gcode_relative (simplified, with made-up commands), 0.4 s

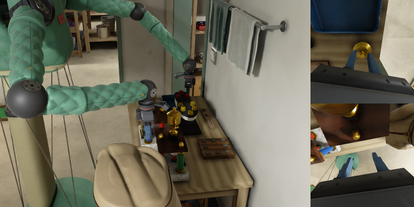R 562 -432 213, 0 0 -100, 9 -100 0, 59. L 847 272 50, -1 1 -100, 15 99 1, 32. Base. Camera 549 -1619 980, 4 88 -46, 100 -4 0

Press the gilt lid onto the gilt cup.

T2 G91 G1 X-0.1 Y-0.6 Z-10.3
